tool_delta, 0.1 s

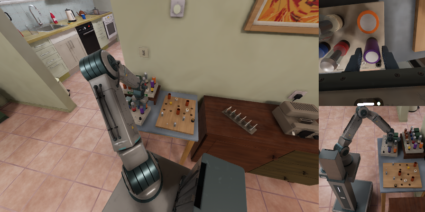R -138 667 598, 0 100 0, 93 0 -36, 41. Base. Head -67 47. Camera 772, 0 73 68, 100 0 0

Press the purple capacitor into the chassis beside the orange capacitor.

R500501497500500500505 B500500500 E500500
